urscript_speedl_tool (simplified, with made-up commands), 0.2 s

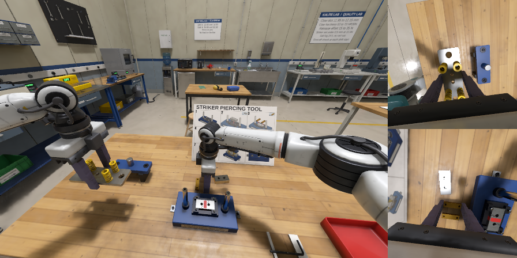R 54 487 360, 0 100 0, -9 0 -100, 55. L -295 342 279, 0 100 0, 8 0 100, 58. Base. Camera 500, 0 51 86, 100 0 0

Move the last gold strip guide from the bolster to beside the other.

right: speedl(in_tool([0.002, 0.001, 0.000, 0.00, 0.00, 0.00]), a=5)
right: rq_move(164)
left: speedl(in_tool([0.000, 0.000, 0.000, 0.00, 0.00, 0.00]), a=5)
left: rq_move(160)
set_base([0.000, 0.000, 0.00])
